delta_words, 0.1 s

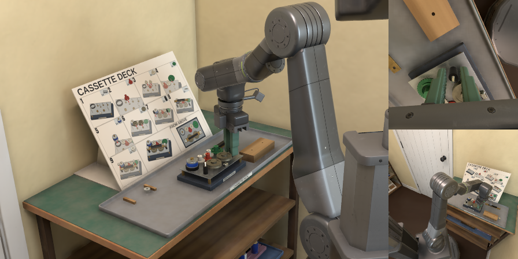R 78 670 1385, 0 100 0, 47 0 -88, 20. Base. Camera 1531, -2 40 92, 100 4 0

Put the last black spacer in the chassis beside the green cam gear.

R right 0 open 7 B500500500
